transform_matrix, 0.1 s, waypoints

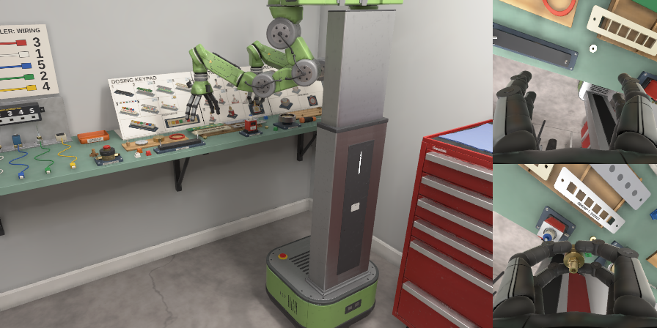R 394 124 984, 1 -1 -100, 59 -81 1, 3, tips 18 -11 129, 18 8 129, -18 9 129, -18 -10 129. L 356 429 987, -1 0 -100, 29 -96 0, 126, tips 18 74 147, 18 -74 147, -18 -74 147, -18 74 147. Base. Camera -1140 1089 1407, 80 -47 -38, -51 -86 -1
right matrix: 0.807 0.591 0.006 0.394 0.591 -0.807 -0.014 0.124 -0.004 0.014 -1.000 0.984; gripper: 0.003; thumb: 0.018 -0.011 0.129; index: 0.018 0.008 0.129; middle: -0.018 0.009 0.129; ring: -0.018 -0.010 0.129
left matrix: 0.956 0.292 -0.006 0.356 0.292 -0.956 0.002 0.429 -0.005 -0.003 -1.000 0.987; gripper: 0.126; thumb: 0.018 0.074 0.147; index: 0.018 -0.074 0.147; middle: -0.018 -0.074 0.147; ring: -0.018 0.074 0.147
base: 0.000 0.000 0.000

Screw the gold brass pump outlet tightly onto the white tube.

right matrix: 0.821 0.572 0.004 0.383 0.572 -0.821 -0.003 0.151 0.002 0.005 -1.000 0.981; gripper: 0.001; thumb: 0.018 -0.011 0.128; index: 0.018 0.006 0.128; middle: -0.018 0.007 0.128; ring: -0.018 -0.007 0.128
left matrix: 0.956 0.292 -0.006 0.356 0.292 -0.956 0.002 0.428 -0.005 -0.003 -1.000 0.987
